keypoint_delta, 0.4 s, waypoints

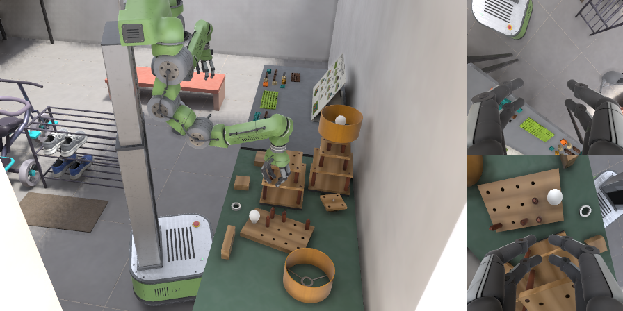R 175 1031 1246, -1 100 0, -83 -1 56, 18, tips 18 -21 145, 18 13 144, -18 13 144, -18 -13 144. L -148 963 2072, 0 100 0, -53 0 85, 69, tips 18 43 147, 18 -43 147, -18 -43 146, -18 43 147. Base. Camera 1228, 1 59 81, 100 -1 0

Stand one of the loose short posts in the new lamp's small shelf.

R497566486515499515483499482t500499502i500509503m500509503r500491503 L500500500498500504503500496i500500499m500500500r500499499 B500500500
